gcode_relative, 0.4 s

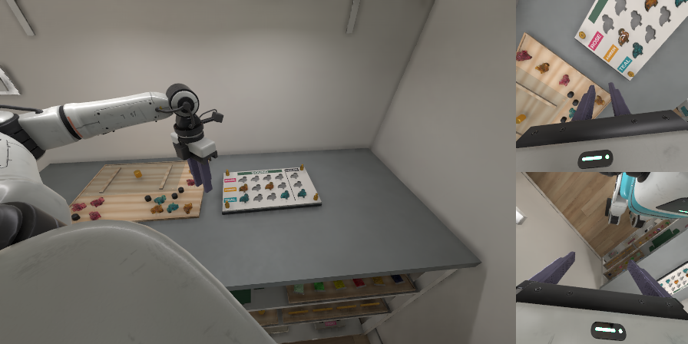R 292 -231 383, 0 0 -100, 0 100 0, 128. L 340 482 78, 0 0 -100, 8 -100 0, 33. Base. Head 43 39. Camera 133 58 485, 57 53 -63, 68 -73 0

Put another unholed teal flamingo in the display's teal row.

T2 G91 G1 X-68.1 Y38.4 Z-17.9 A0.3 B-0.2 C-2.0 S33.1
